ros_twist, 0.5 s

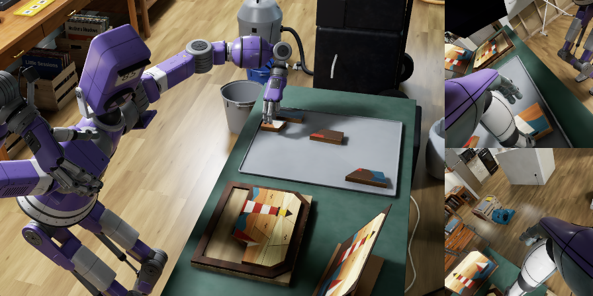R 326 -423 503, 62 53 -57, 40 -85 -35, 96, tips 15 -12 123, 21 106 124, 4 106 125, -13 107 122. L 469 476 62, 1 -2 -100, 0 100 -2, 66, tips 15 -6 124, 24 -87 126, 6 -87 125, -10 -40 66. Base. Camera 845 -1161 1151, -26 76 -59, 95 30 -4

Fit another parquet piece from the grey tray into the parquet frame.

right_twist: {linear: {x: 0.000, y: 0.000, z: 0.000}, angular: {x: 0.00, y: 0.00, z: 0.00}}
right_gripper: {position: 0.096}
right_thumb: {thumb_x: 0.000, thumb_y: 0.000, thumb_z: 0.000}
right_index: {index_x: 0.000, index_y: 0.000, index_z: 0.000}
right_middle: {middle_x: 0.000, middle_y: 0.000, middle_z: 0.000}
right_ring: {ring_x: 0.000, ring_y: 0.000, ring_z: 0.000}
left_twist: {linear: {x: -0.001, y: 0.000, z: -0.054}, angular: {x: 0.00, y: 0.02, z: 0.00}}
left_gripper: {position: 0.055}
left_thumb: {thumb_x: 0.000, thumb_y: -0.009, thumb_z: 0.000}
left_index: {index_x: 0.000, index_y: 0.009, index_z: 0.000}
left_middle: {middle_x: 0.000, middle_y: 0.010, middle_z: 0.000}
left_ring: {ring_x: 0.000, ring_y: 0.000, ring_z: 0.000}
cmd_vel: {linear: {x: 0.000, y: 0.000}, angular: {z: 0.000}}
